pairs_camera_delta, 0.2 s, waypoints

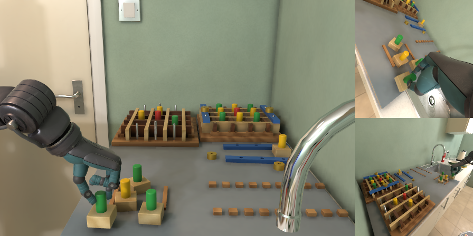R -151 154 664, 0 96 28, 87 -14 47, 1, tips 15 31 122, 16 63 122, 7 33 77, -8 29 69, -16 30 60. Base. Camera 1338, 1 -96 -29

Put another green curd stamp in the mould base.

position x=+2 y=-38 z=-5 rotation rx=+0.1 ry=+0.0 rz=+0.0 grip=-1 thumb thumb_x=+1 thumb_y=+14 thumb_z=-5 index index_x=+2 index_y=-14 index_z=-4 middle middle_x=+0 middle_y=-1 middle_z=-4 ring ring_x=+0 ring_y=-1 ring_z=-4 little little_x=+0 little_y=+0 little_z=-1 | base forward=+0 left=+0 turn_left=+0.0
